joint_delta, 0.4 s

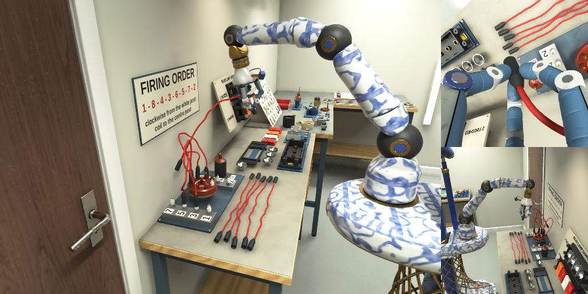R joints 7 32 -8 62 -6 97 -43, 527 -139 362, -22 -12 -97, 86 45 -25, 10, tips 0 -13 145, 13 7 146, -10 6 146. Torso joints 579. Base. Camera 271 894 623, 32 -87 -37, -94 -34 -3

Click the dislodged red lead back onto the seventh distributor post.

R501498500501500501499517t500526482i464481469m534481469 B500500500
